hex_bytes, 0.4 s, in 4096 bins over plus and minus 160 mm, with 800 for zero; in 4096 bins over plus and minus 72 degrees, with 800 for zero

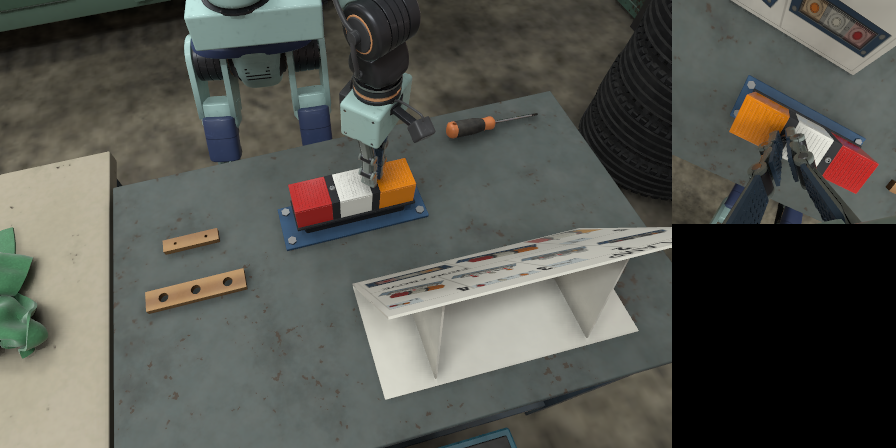R 39 602 449, 0 100 0, -53 0 -85, 8. Camera 720, -3 86 50, 100 4 0

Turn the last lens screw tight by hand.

7FE80B801803801809D57
